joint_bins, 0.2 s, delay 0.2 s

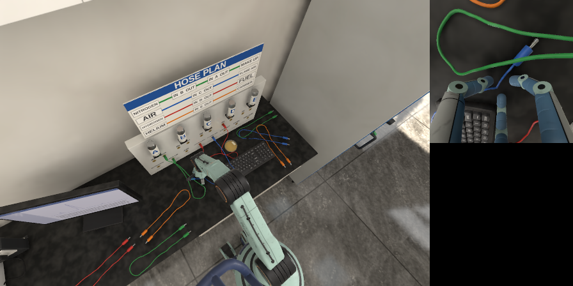R joints -2 43 90 0 41 25, 526 20 22, -4 1 -100, 92 -39 -4, 34, tips 0 -25 146, 22 12 147, -21 13 146. Torso joints 268. Base. Camera 168 169 1216, 39 -26 -89, -54 -84 1

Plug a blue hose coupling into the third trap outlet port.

128 129 128 128 127 128 60 128 128 128 128 128 128 128 128 128 128 128 128 128
